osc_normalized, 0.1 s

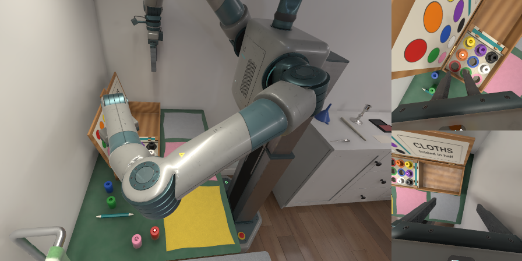R 471 -375 1128, 0 0 -100, 0 -100 0, 128. L 580 78 927, 2 -10 -99, -76 -64 5, 37. Camera 429 639 1546, -17 -74 -65, -98 13 12

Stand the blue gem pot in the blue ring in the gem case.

[0.000, 0.000, 0.000, 0.000, 0.000, 0.000, -1.00, 0.002, 0.057, -0.002, -0.015, -0.007, -0.112, 0.42]
